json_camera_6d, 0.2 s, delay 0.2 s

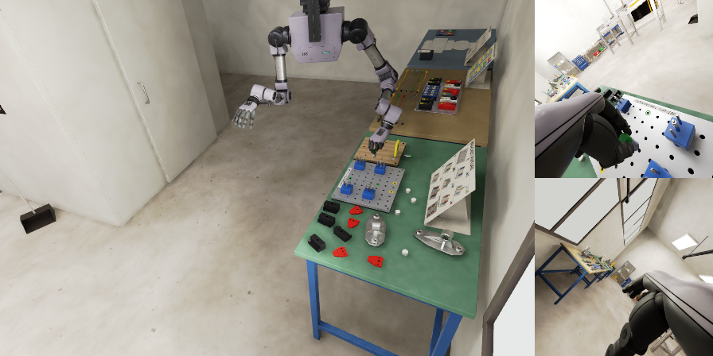R -111 -273 1638, -20 96 17, -36 9 -93, 96, tips 15 -12 123, 26 105 124, 5 106 125, -16 106 122, -40 102 103. L 601 -154 1736, 12 79 60, 83 -41 37, 10, tips 15 -33 124, 21 -58 125, 5 -58 125, -12 -43 56, -28 -40 51. Base. Camera 1152, -13 -79 -60
{"right": {"position": [-0.111, -0.273, 1.638], "rotation": [0.912, 0.250, -0.324, -0.356, 0.092, -0.930], "gripper": 0.096, "thumb": [0.015, -0.012, 0.123], "index": [0.026, 0.105, 0.124], "middle": [0.005, 0.106, 0.125], "ring": [-0.016, 0.106, 0.122], "little": [-0.040, 0.102, 0.103]}, "left": {"position": [0.601, -0.154, 1.736], "rotation": [-0.544, -0.450, 0.708, 0.830, -0.414, 0.374], "gripper": 0.010, "thumb": [0.015, -0.033, 0.124], "index": [0.021, -0.058, 0.125], "middle": [0.005, -0.058, 0.125], "ring": [-0.012, -0.043, 0.056], "little": [-0.028, -0.040, 0.051]}, "base": [0.000, 0.000, 0.000]}

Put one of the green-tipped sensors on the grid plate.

{"right": {"position": [-0.111, -0.272, 1.638], "rotation": [0.913, 0.249, -0.324, -0.356, 0.093, -0.930], "gripper": 0.096, "thumb": [0.015, -0.012, 0.123], "index": [0.026, 0.105, 0.124], "middle": [0.005, 0.106, 0.125], "ring": [-0.016, 0.106, 0.122], "little": [-0.040, 0.102, 0.103]}, "left": {"position": [0.608, -0.072, 1.694], "rotation": [-0.755, -0.306, 0.581, 0.642, -0.525, 0.558], "gripper": 0.000, "thumb": [0.017, -0.052, 0.117], "index": [0.020, -0.047, 0.121], "middle": [0.005, -0.048, 0.120], "ring": [-0.012, -0.042, 0.056], "little": [-0.027, -0.040, 0.051]}, "base": [0.000, 0.000, 0.000]}
